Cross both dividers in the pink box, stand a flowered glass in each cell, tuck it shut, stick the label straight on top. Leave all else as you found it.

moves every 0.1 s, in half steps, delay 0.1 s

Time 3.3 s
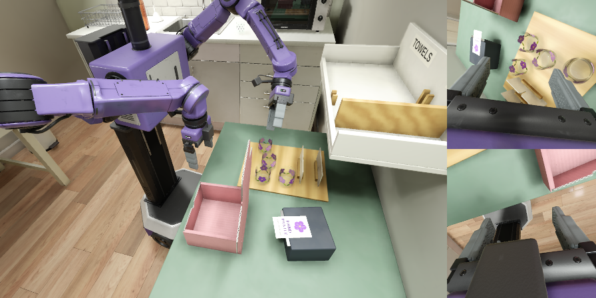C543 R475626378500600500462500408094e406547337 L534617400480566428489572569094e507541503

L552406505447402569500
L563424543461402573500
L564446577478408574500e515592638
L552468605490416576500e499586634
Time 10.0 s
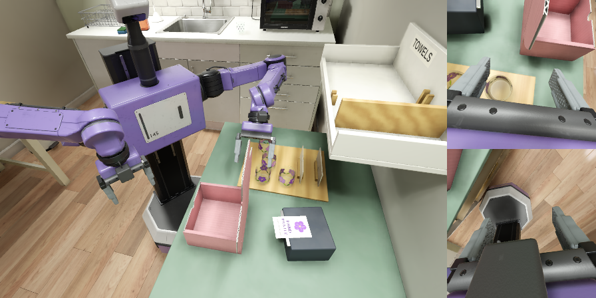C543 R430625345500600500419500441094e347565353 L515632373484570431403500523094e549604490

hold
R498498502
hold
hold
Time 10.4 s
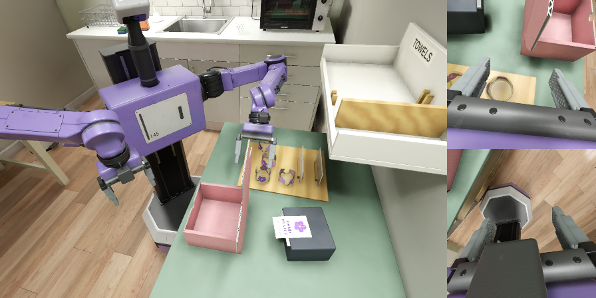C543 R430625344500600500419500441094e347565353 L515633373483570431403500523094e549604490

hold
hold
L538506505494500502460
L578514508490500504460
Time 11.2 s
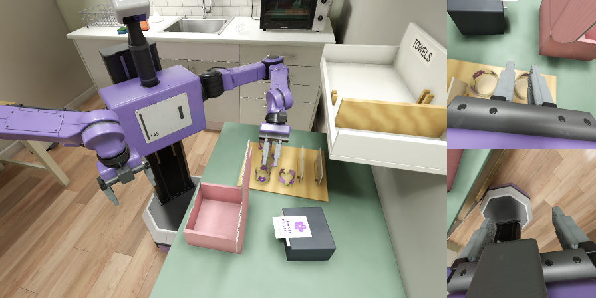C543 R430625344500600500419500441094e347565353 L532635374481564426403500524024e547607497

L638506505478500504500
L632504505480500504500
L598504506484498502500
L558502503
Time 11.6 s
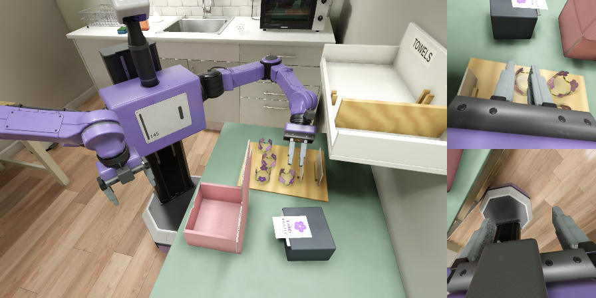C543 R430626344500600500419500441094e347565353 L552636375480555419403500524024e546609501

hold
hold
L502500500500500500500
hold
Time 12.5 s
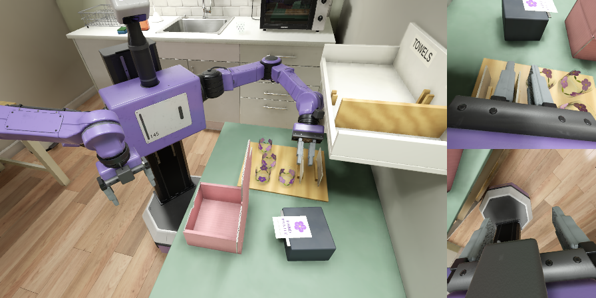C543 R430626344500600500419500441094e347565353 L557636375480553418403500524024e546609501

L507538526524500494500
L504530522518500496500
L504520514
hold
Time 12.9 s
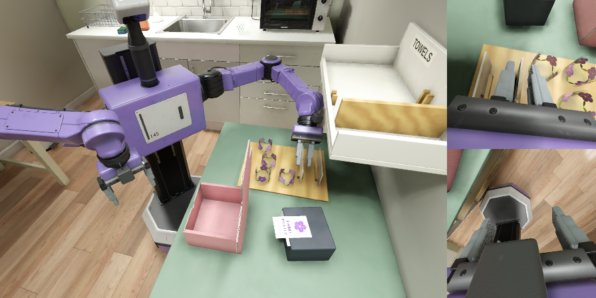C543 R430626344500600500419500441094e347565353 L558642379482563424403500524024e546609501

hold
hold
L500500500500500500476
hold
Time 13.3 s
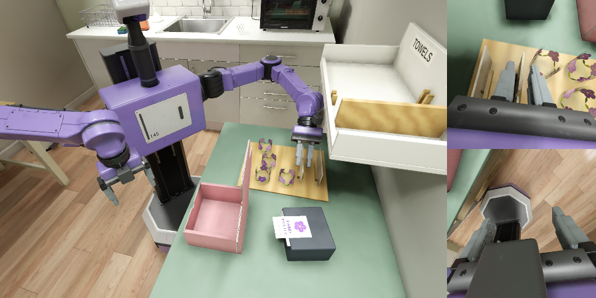C543 R430626344500600500419500441094e347565353 L558643380482564426403500524024e546609502

hold
hold
hold
hold
R512496488500484496500e506518480 L498478502498498498500
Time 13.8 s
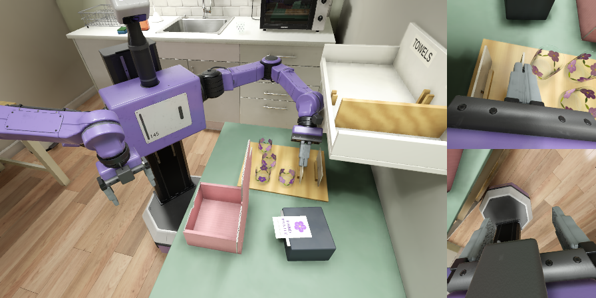C543 R430626344500600500419500441094e347565353 L558643380482564425403500524002e546609502

R525492473500470494500e509536462 L496452504498496496500
R535490461500456490500e515548450 L484422510494490490500
R539490455500452488500e519542456 L466404517494486486500
R539488455500450488500e519530466 L438400521496486486500
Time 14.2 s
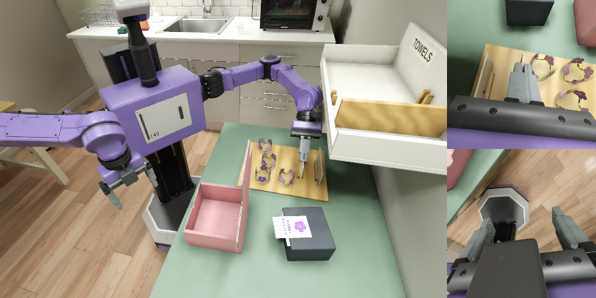C543 R434624341503600500429502430094e348569348 L557636380486563424402503521002e545609503

R541488455500448488500 L410410522502490490500
R541488455500448488500 L384430520508496496500
R541490455500448488500 L366448515512500500500
R541490455500448486500 L352462511514504504500
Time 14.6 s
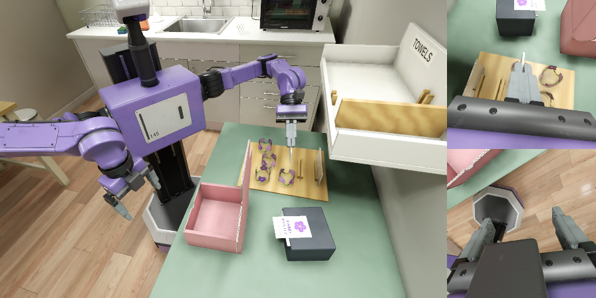C543 R440623334509600502451506413094e352573344 L544622384493565424402508516002e543608507

R541490457498448486500 L348470505514504504500
R541490457498448486500 L346478495514506506500
R539492457498448486500 L350484479512506506500e528462417
R539492457500450486500 L359490453e532458389
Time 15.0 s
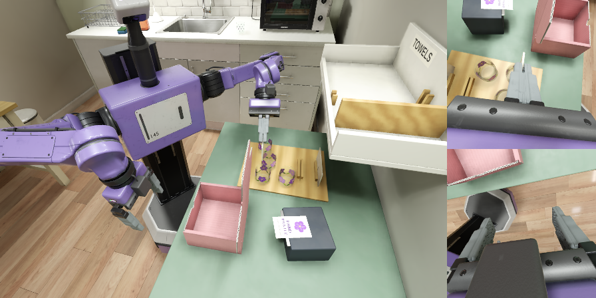C543 R447621327515599505477508403094e356575340 L521618384490570429402505518002e545604502

R539492457500450486500 L372496425504504504500e527450365
R539492457498450486500 L386500400e521452348
R539494459498448486500 L398506384496502502500
R539494459498448486500 L411508372494500502500
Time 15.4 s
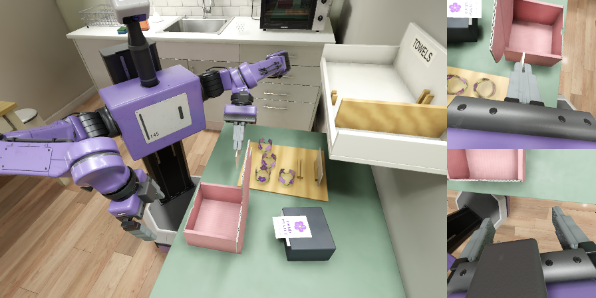C543 R453620321520598510504509401094e361577337 L502617372488572431402503520002e550597484

R537494461498448486500 L423510364490500504500
R537496461498450484500 L437512357490498504500
R537496461498450484500 L451516351488498506500
R537498461498450484500 L467518347488498506500
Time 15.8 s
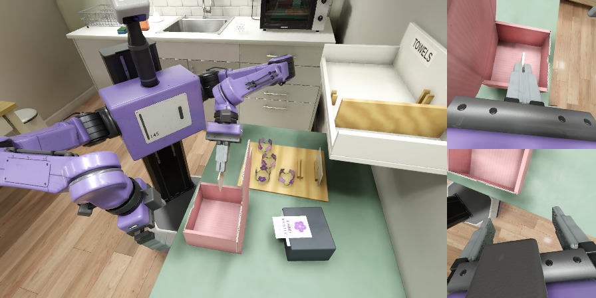C543 R459619315523596515532507406094e367579335 L490618352487569429402502520002e549592459

R535498461496450484500 L479518352488498504500
R535498463496450484500 L490516390490498504500
R533498463496450484500 L497508434
R533498465496450484500
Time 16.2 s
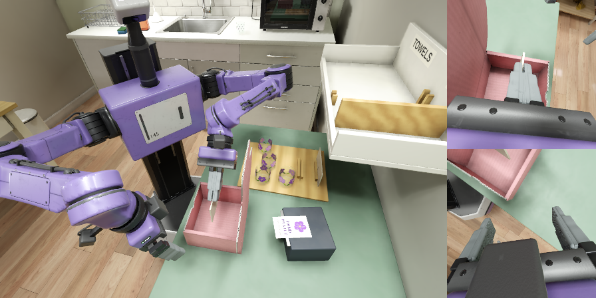C543 R464619309526594520556502417094e374582333 L486621331486565426402500519002e543593441

R533500467496450484500 L504500492
R533500469496450484500e558526491
R531502469496450482500
R531504469496450482500
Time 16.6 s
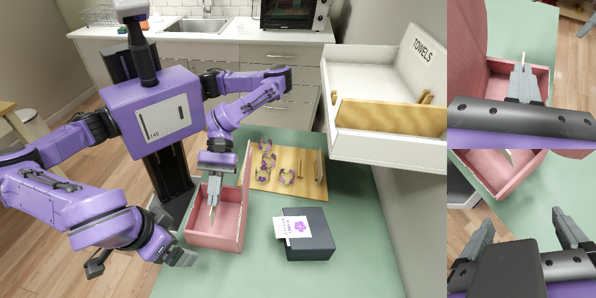C543 R469618304528592526576495436094e382585331 L486621329486564425402500518002e542594439

R527504471496452482500
R522504480498464488500
hold
hold
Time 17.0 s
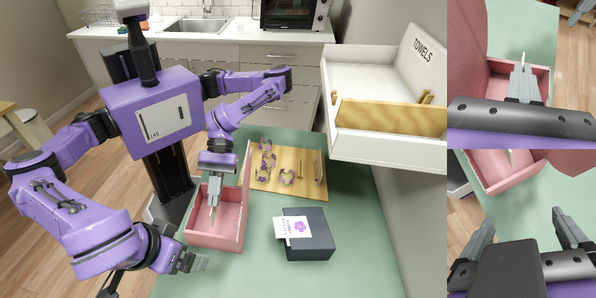C543 R473619300529591531589488455094e391589331 L486621329486564425402500518002e542594439

hold
hold
hold
L500520500
L500542500
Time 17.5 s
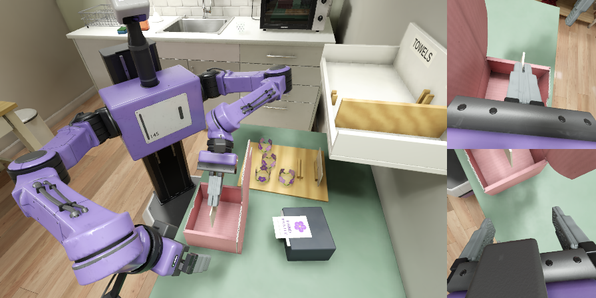C543 R474619299528590532589487457094e393589331 L486621329486564425402500518002e542594439

L500570502
L500588502
L500598502
L500598502
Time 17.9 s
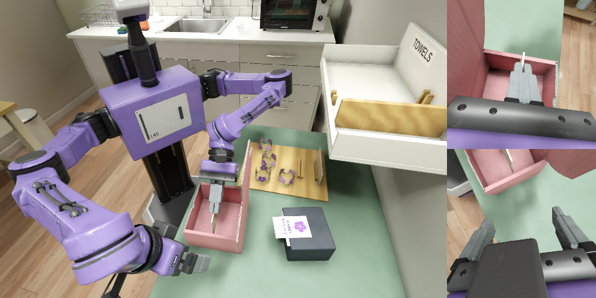C543 R474619299529590532589487457094e393589331 L486631329486564425402500518002e543597439

L500580500
L500556500
hold
L498514502500500498510
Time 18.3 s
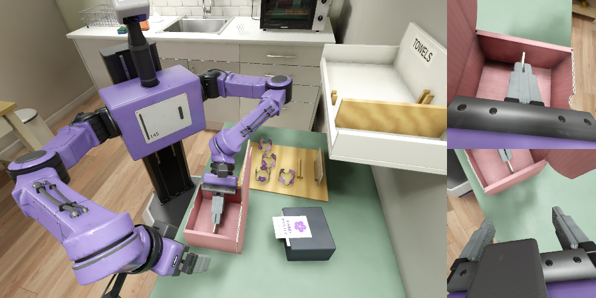C543 R474619299528590532589487457094e393589331 L487643329486564425402500518002e544603439

hold
hold
L500500500500500500500
hold
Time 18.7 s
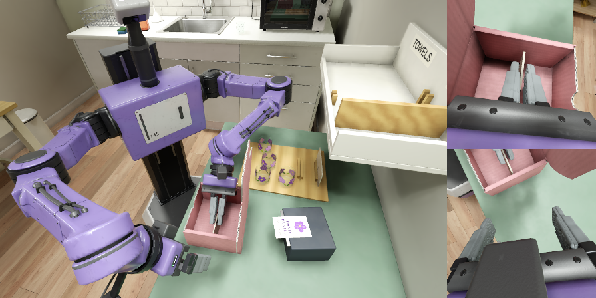C543 R474619299529590532589487457094e393589331 L486644329486564425402500518012e544604438

L500498500
hold
hold
hold
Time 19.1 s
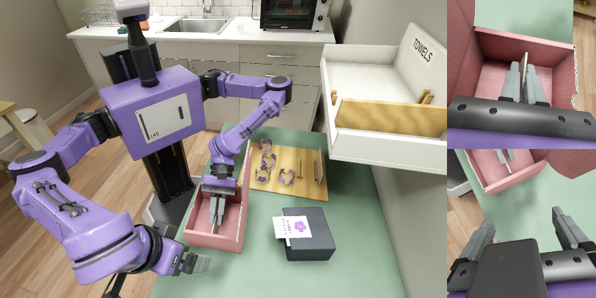C543 R474619299529590532589487457094e393589331 L486644329486564425402500518012e544604438

L498476504
L498454514
L497440544502502502500e515476536
L500442580504506504500e527482565
L504454614506506506500
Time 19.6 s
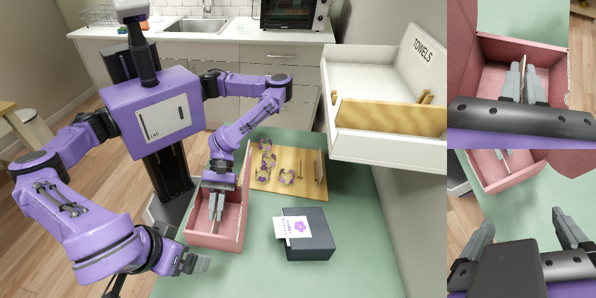C543 R474619299529590532589487457094e393589331 L486639331486564425402500518012e544601440

L513468638506508506500
L525484648508508506500
L539498649510508506512
L561514639510506506500
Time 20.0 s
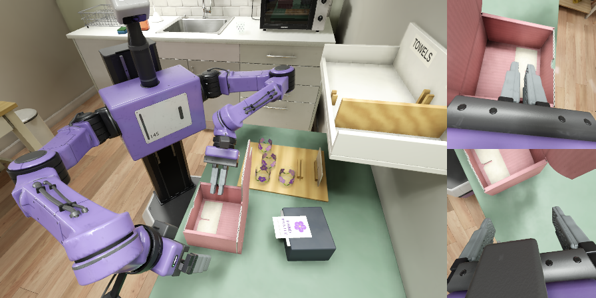C543 R474619299529590532589487457094e393589331 L488633350481566427402497522012e550600456

L585524622510506506500
L608526600506504506500
L628522577502504504500
L641512549496502504500
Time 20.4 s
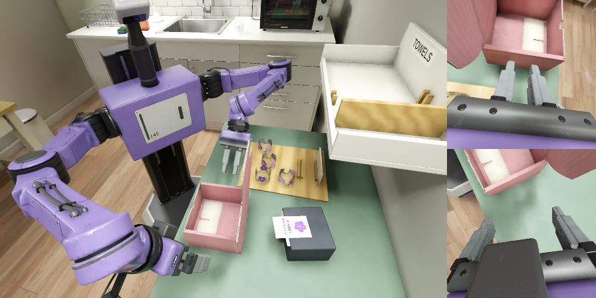C543 R474619300529590532589487457094e393589331 L498635369477568431403493525024e551604481

L653502527492500502500
L658496509488498500500
L660496497486498498500
L662498491484498496500
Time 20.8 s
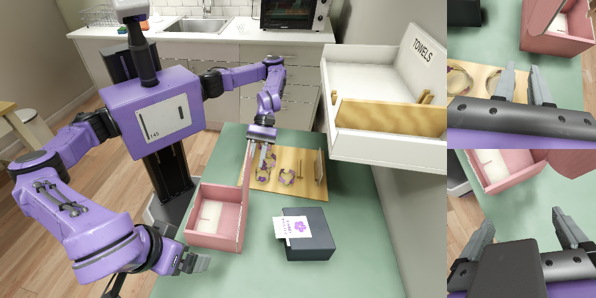C543 R474619300529590532589487457094e393589331 L520637376476566429404492526024e547608497

L662498487484498496500
L662498485484496496500
L660498483484496496500
L660500483484496496500
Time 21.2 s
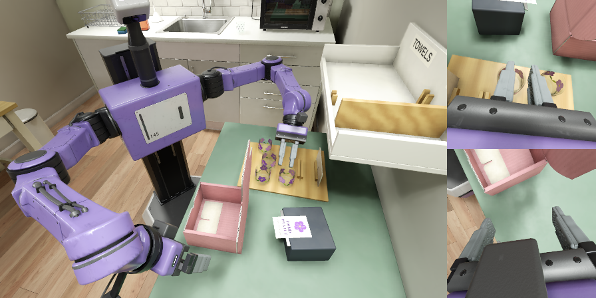C543 R474619300529590532589487457094e393589331 L545636374477560423403495525024e547609499

L652500483484498494500
L614500488
hold
L528500497496498498500
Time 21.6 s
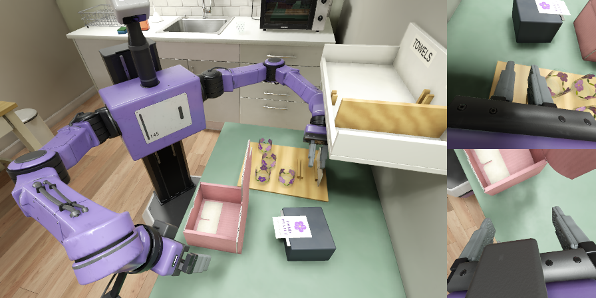C543 R474619299529590532589487457094e393589331 L568636372479554419403499524024e548609494

hold
hold
hold
R509508544492494508460 L466498511500504486500
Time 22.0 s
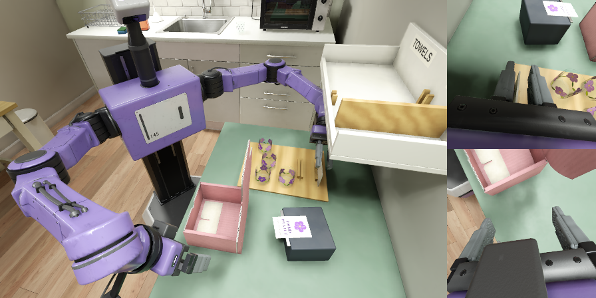C543 R474619299529590532589487457094e393589331 L571636371480553418403500524024e549609494

R518518586484488518460 L434498521501510472500
R523526626479482524460 L407492532503514458500
R523530642475480529475e500472510 L397486536505514454500
R519534646475480529500e510474512 L397480534511514452500
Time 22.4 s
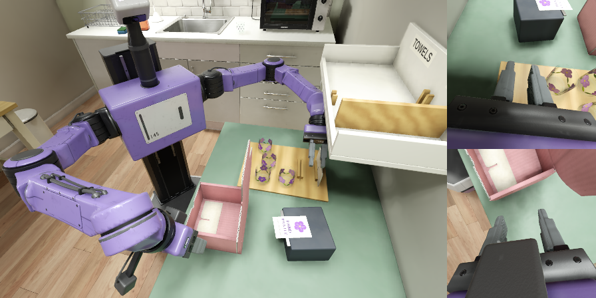C543 R476621309521594528592491462050e391587332 L564636374483555419404510527024e547609498

R517536646475480527500e522474514 L397474528515512452500
R513540644475480527500 L398466524519510454500
R511540640475480525500 L400460522521508454500
R509546622476482522500 L402454520523506454500
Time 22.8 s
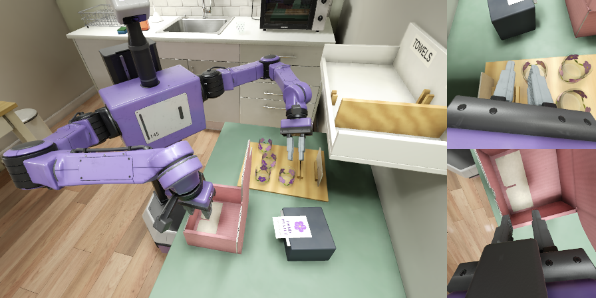C543 R479627331505599515596500472034e393583334 L548632378493564423412532535024e545608503

R504550596478484520500 L402450518525504453500e519474452
R501564560 L394448512525504453500
R499578530492494508500e522524496 L386446506523502456500
R498586512e512540486 L378448499521504456500
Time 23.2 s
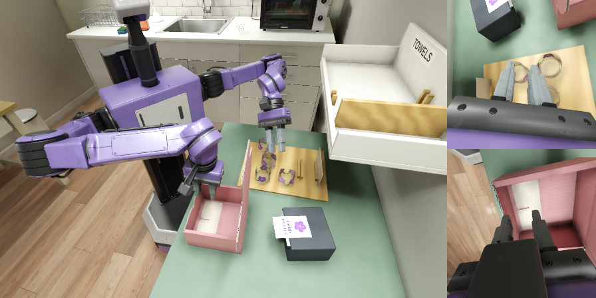C543 R479634348493600503598508480034e400579337 L533625381507573432423547543024e547605498

R500588502 L372450489517504458500
R500586500 L367460477511506460500
R500584500 L363470465503508462500
R500568502 L361482455495510464500
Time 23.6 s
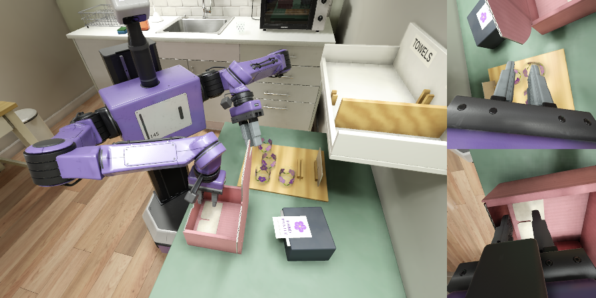C543 R479647349491600502598509481034e402585335 L514617380523576440436559550024e550593479

R500548502 L359490449487514468500
R500528500 L359498447479516470500
R500514500500500498511 L359504447473518471500e425438362
L365510447467520473500e417448372
